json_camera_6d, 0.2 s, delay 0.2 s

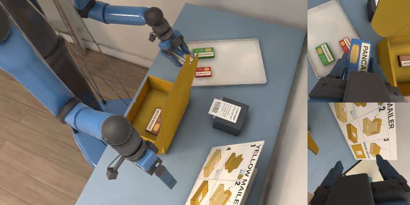R 18 214 824, 50 66 57, 60 21 -77, 94. L 124 -190 1210, 55 64 54, -61 75 -26, 61. Base. Camera 1123, -10 -47 -88
{"right": {"position": [0.018, 0.214, 0.824], "rotation": [0.625, -0.726, 0.287, 0.599, 0.210, -0.773], "gripper": 0.094}, "left": {"position": [0.124, -0.190, 1.210], "rotation": [0.568, 0.185, -0.802, -0.610, 0.749, -0.259], "gripper": 0.061}, "base": [0.000, 0.000, 0.000]}

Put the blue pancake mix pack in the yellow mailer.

{"right": {"position": [0.019, 0.215, 0.824], "rotation": [0.625, -0.726, 0.287, 0.599, 0.210, -0.773], "gripper": 0.094}, "left": {"position": [0.069, -0.128, 1.171], "rotation": [0.343, 0.347, -0.873, -0.854, 0.502, -0.136], "gripper": 0.047}, "base": [0.000, 0.000, 0.000]}
